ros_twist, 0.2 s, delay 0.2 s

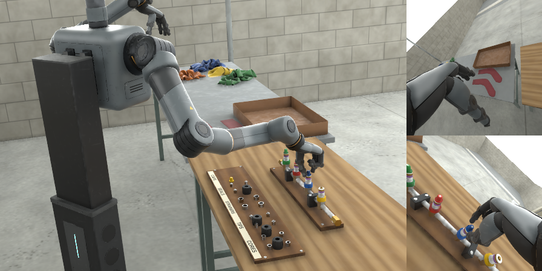R 431 -546 112, 7 -1 -100, 87 -49 7, 11, tips 17 27 124, 25 65 125, 6 43 74, -13 40 66. L 560 230 531, 0 0 -100, -100 0 0, 96, tips 17 13 122, 29 -106 123, 6 -107 125, -18 -107 121. Base. Camera -1036 -1279 841, 73 59 -34, 61 -79 -7

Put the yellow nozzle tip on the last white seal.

right_twist: {linear: {x: 0.000, y: 0.151, z: 0.019}, angular: {x: 0.00, y: 0.02, z: 0.26}}
right_gripper: {position: 0.011}
right_thumb: {thumb_x: 0.000, thumb_y: 0.000, thumb_z: 0.000}
right_index: {index_x: 0.000, index_y: 0.000, index_z: 0.000}
right_middle: {middle_x: 0.000, middle_y: 0.000, middle_z: 0.000}
right_ring: {ring_x: 0.000, ring_y: 0.000, ring_z: 0.000}
left_twist: {linear: {x: 0.000, y: 0.000, z: 0.000}, angular: {x: 0.00, y: 0.00, z: 0.00}}
left_gripper: {position: 0.096}
left_thumb: {thumb_x: 0.000, thumb_y: 0.000, thumb_z: 0.000}
left_index: {index_x: 0.000, index_y: 0.000, index_z: 0.000}
left_middle: {middle_x: 0.000, middle_y: 0.000, middle_z: 0.000}
left_ring: {ring_x: 0.000, ring_y: 0.000, ring_z: 0.000}
cmd_vel: {linear: {x: 0.000, y: 0.000}, angular: {z: 0.00}}
